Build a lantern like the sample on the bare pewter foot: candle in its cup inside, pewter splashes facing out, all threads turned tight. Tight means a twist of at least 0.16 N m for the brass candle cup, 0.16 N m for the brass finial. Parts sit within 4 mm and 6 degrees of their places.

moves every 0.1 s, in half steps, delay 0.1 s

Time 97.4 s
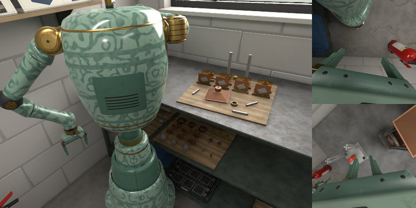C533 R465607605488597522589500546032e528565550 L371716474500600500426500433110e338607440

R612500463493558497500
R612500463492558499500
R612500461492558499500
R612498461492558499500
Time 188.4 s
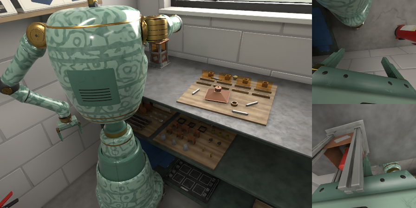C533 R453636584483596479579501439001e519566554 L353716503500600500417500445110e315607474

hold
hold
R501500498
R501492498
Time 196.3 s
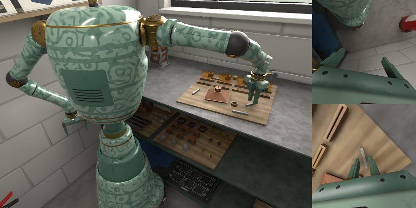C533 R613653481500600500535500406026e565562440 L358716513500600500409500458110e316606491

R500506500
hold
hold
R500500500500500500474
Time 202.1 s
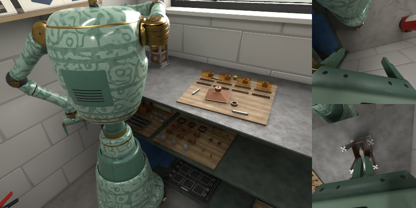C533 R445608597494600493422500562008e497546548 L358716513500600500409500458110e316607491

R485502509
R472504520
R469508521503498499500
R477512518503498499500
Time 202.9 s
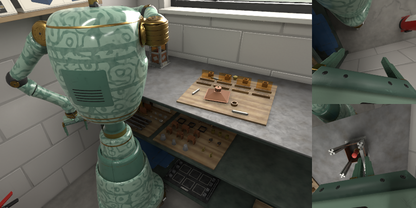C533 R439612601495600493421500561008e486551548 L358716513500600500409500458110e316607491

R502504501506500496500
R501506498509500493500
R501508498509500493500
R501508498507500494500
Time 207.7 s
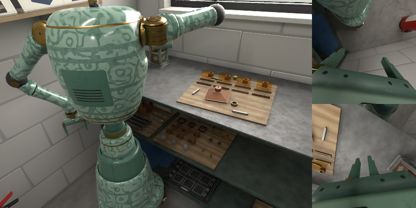C533 R503616543500600501400500497022e562549508 L358716513500600500409500458110e316606491

R586512422498474499500
R585512424498474499500
R583512423496476498500
R584512421496476498500
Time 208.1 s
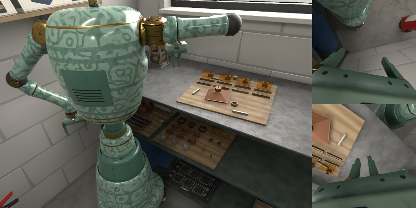C533 R521619527499600501402499478022e571554479 L358716513500600500409500458110e316606491

R585512424499474497500
R586512422499474497500
R584512421498476499500e461514368
R586512422498476499500e450518374
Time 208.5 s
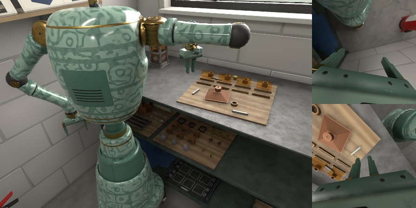C533 R539621511500600501408500460022e569557448 L358716513500600500409500458110e316606491

R585512424498474499500e445522391
R585512424498474499500e442522407
R583512423499474497500e442522423
R584512421499476497500e443522436
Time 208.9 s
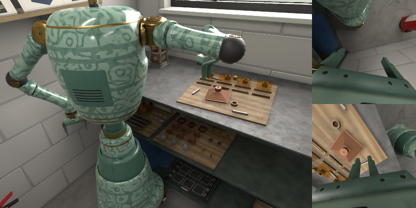C533 R557624495499600501417500444022e557561425 L358716513500600500409500458110e316606491

R586512422498476499500e450526450
R586512422498474499500e458522462
R583514423498474499500e464524472
R583516425498474499500e471530481
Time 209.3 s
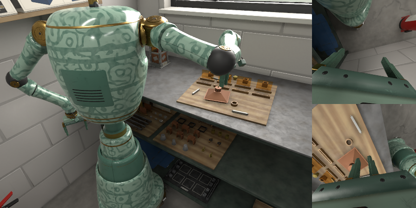C533 R575626478499600500429500429022e546566413 L358716513500600500409500458110e316606491

R578530429499472497500e479538493
R569550436499472497500e486544503
R544568458498474499500e491536505
R519578482498478499500e503514508
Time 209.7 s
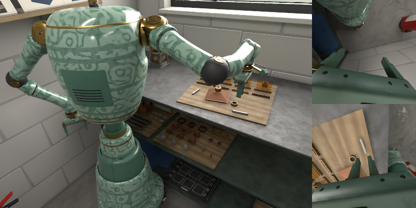C533 R590634465499600500445500417022e541574411 L358716513500600500409500458110e316606491

R505566493499486497500e506494502
R502546496499492497500e507492503
R501522498e504496502
Re502498501
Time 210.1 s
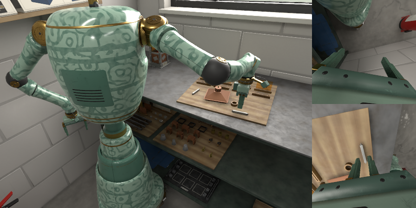C533 R591647464499600500453499412022e542575413 L358716513500600500409500458110e316606491

hold
R500500500
hold
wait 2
R503518499500500500504e504496502
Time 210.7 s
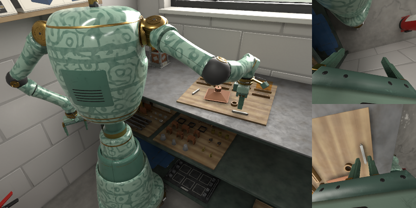C533 R591647464500600500453500412022e542575413 L358716513500600500409500458110e316606491

R505536498e510494507
R505542498e508502508
R501536498
R498520499
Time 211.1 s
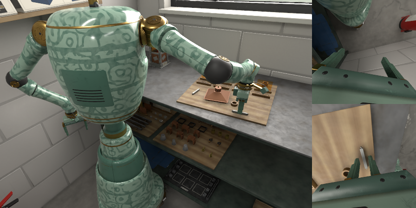C533 R592655463500600500453499412026e544575414 L358716513500600500409500458110e316607491

R500506500
hold
hold
R500500500500500500474
hold
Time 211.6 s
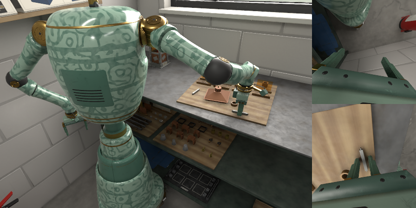C533 R592656463500600500453500412026e544576415 L358716513500600500409500458110e316607491

hold
hold
R500496500
R497482503501500498500
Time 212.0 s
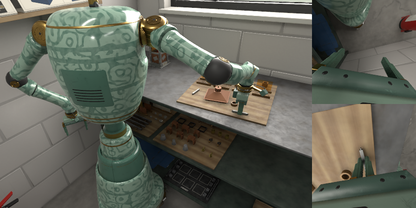C533 R592656463500600500453500412008e544576415 L358716513500600500409500458110e316607491

R490468509501502498500
R469466526
R447472547500502500500e502486496
R432474562e506486501
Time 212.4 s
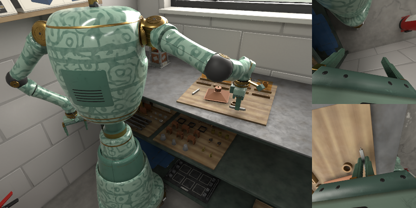C533 R587650467501600500452500412008e544573413 L358716513500600500409500458110e316607491

R425474568500502500500e516484509
R420474570500502500500e524484519
R419474572500502500500e533484529
R420472570500502500500e538486538
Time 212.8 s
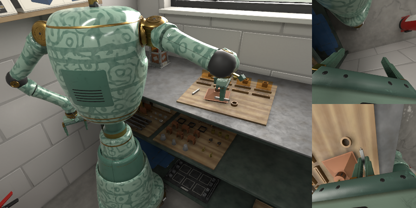C533 R571645482502600500451501413008e547570415 L358716513500600500409500458110e316607491

R419474572500504500500e546484550
R419474572e552482562
R419474572500502500500e556480577
R419472572500502500500e560468598
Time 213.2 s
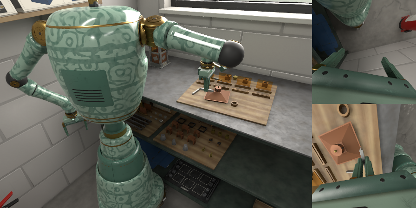C533 R554639497503600499449501414008e557566426 L358716513500600500409500458110e316606491

R419472572499502502500
R419474572499502502500
R419474572500504500500
R419472572
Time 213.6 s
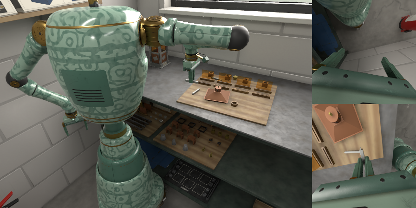C533 R536634512504600498447500415008e569559450 L358716513500600500409500458110e316606491

R419472572500502500500
R419472572500502500500
R419472572500502500500e478462643
R419472572500502500500
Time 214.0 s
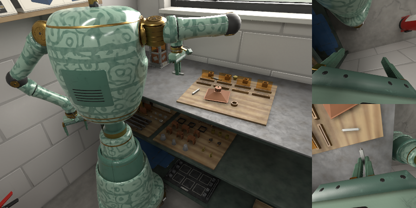C533 R519628527504600497446500416008e571554481 L358716513500600500409500458110e316607491

R421472573500502500500
R421472573500504500500
R421472573
R419472572502502501500
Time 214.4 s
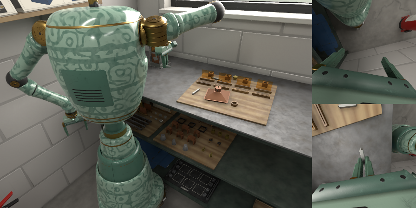C533 R502622543505600496444500417008e561546509 L358716513500600500409500458110e316607491

R420472570502502501500
R421472573500502500500
R421472573500504500500
R419472572
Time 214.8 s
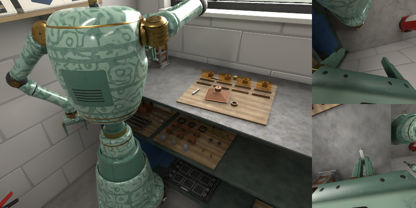C533 R485617558506600496442500418008e545541528 L358716513500600500409500458110e316607491

R419472572502502501500
R421472573501502498500
R421472573
R422472571502502501500
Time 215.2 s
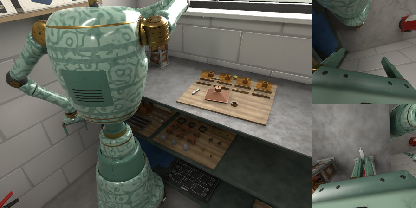C533 R467611573507600495441500419008e526538540 L358716513500600500409500458110e316607491

R424472570502504501500
R430474566
R441480557503502499500
R463498536
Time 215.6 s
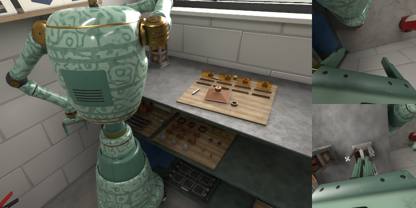C533 R451606587507600494439500421008e506538546 L358716513500600500409500458110e316607491

R483514519
R499514508
R503504503500500500500
hold
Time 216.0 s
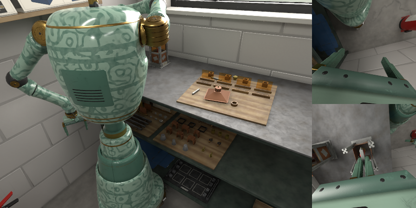C533 R447608591507600495439501421008e498541547 L358716513500600500409500458110e316607491

hold
hold
hold
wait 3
R492500492
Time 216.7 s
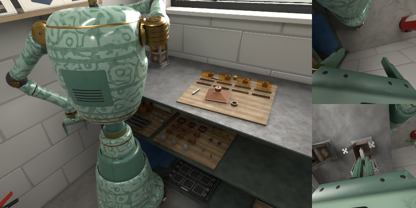C533 R447608591508600495439501421008e498541547 L358716513500600500409500458110e316606491

R483502484
R475502478
R473502477499500502500
R479506482
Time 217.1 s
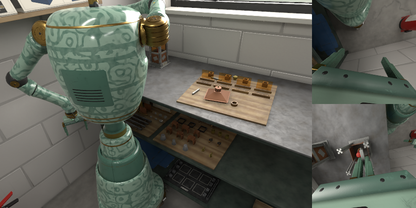C533 R443608588508600495439501421008e496541547 L358716513500600500409500458110e316606491

R485510489
R493514497
R498514499
R499508502
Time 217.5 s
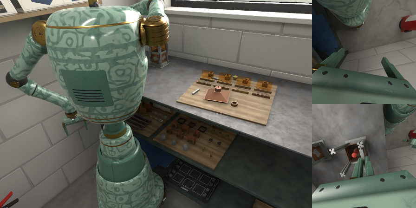C533 R441611586507600494439500421008e495542548 L358716513500600500409500458110e316606491

R497504501502500501500
R497504501505500504500
R500508500507500509500
R503508499509500510500
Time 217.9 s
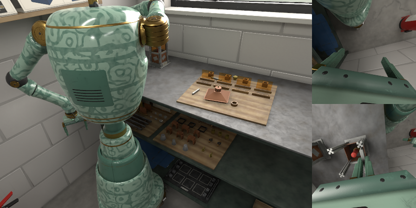C533 R440612587505600497439500421008e495543548 L358716513500600500409500458110e316606491

R503508497507500509500
hold
hold
hold
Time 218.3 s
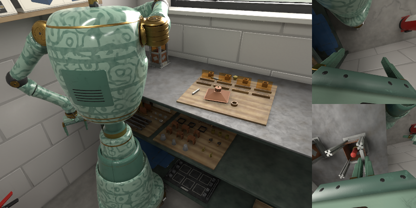C533 R441614586499600501439500421008e501544548 L358716513500600500409500458110e316606491

R501516498
R501532498
R500548500e492522503
R500558500
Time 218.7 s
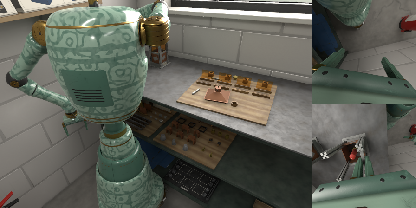C533 R441619586500600500439500421008e500546548 L358716513500600500409500458110e316606491

R501560498
R501554498
R500540500
R500526500
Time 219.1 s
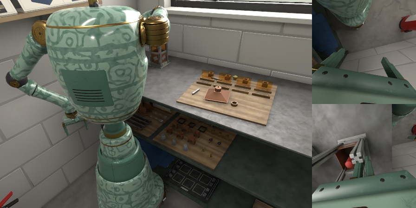C533 R441631586500600500439500421008e499553548 L358716513500600500409500458110e316606491

R501512498
R501504498
hold
hold
R500500500500500500514
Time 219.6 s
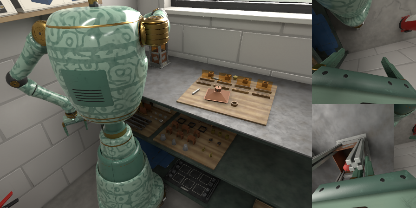C533 R441634586500600500439500421008e498556548 L358716513500600500409500458110e316606491

hold
hold
hold
R500488500
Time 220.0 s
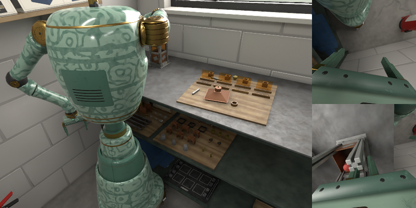C533 R441634586500600500439500421022e498556548 L358716513500600500409500458110e316606491

R500470500
R500448500
R501428498
R503412499500502500500
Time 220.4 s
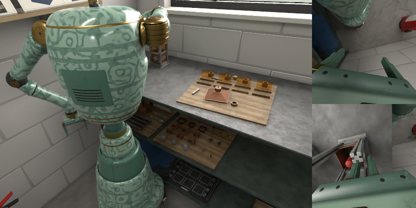C533 R441628586499600500439500421022e499552548 L358716513500600500409500458110e316606491

R505402498500506500500
R532422496500514500500
R574464495498524499500
R605498495498530499500
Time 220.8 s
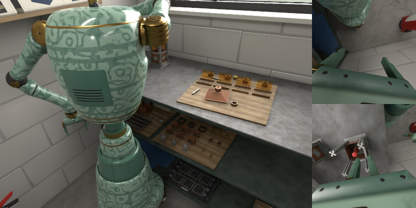C533 R443609586499600501435501424022e504540547 L358716513500600500409500458110e316606491

R614510493498532499500e589488475
R611512491498532499500e583488468
R611512491500532500500
R611512491500532500500
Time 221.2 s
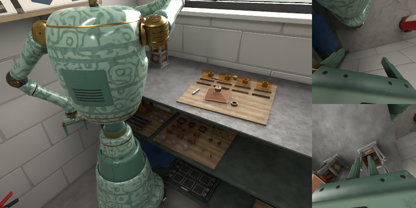C533 R466610585500600501419500441022e522537541 L358716513500600500409500458110e316606491

R611510489498532499500
R608510481498532499500
R606512472498532499500
R602512461499534497500
